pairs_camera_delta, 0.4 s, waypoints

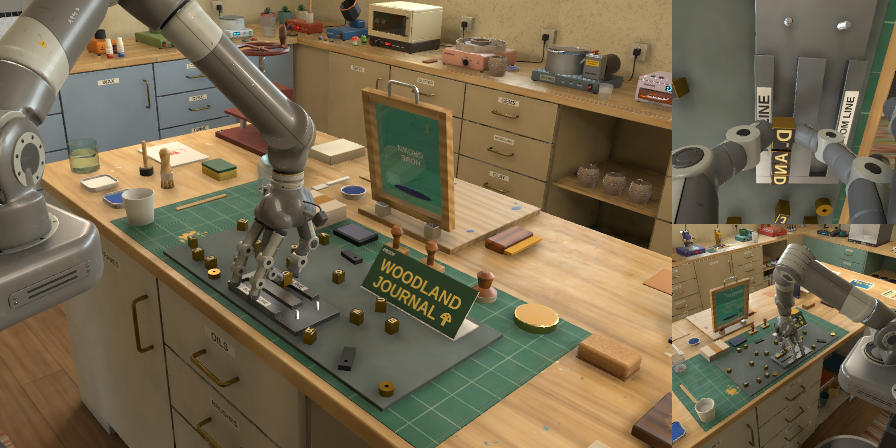R -97 89 1297, -5 92 39, -74 23 -63, 15, tips 0 -20 175, 30 96 176, 0 18 177, -30 95 176. Base. Camera 693, 2 -91 -42

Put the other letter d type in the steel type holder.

position x=-1 y=+0 z=+2 rotation rx=+0.0 ry=-0.2 rz=+0.4 grip=-15 thumb thumb_x=+0 thumb_y=+12 thumb_z=-5 index index_x=+0 index_y=+0 index_z=+0 middle middle_x=+0 middle_y=-21 middle_z=-9 ring ring_x=+0 ring_y=+0 ring_z=+0 | base forward=+0 left=+0 turn_left=+0.0
